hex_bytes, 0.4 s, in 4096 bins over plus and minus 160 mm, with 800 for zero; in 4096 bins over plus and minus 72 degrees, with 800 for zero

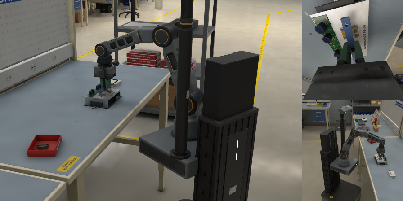R -219 615 1824, 1 100 0, 95 -1 -31, 14. Base. Camera 700, 0 35 94, 100 -1 0

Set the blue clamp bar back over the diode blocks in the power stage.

7FF7FE89A800800800DD4800800800
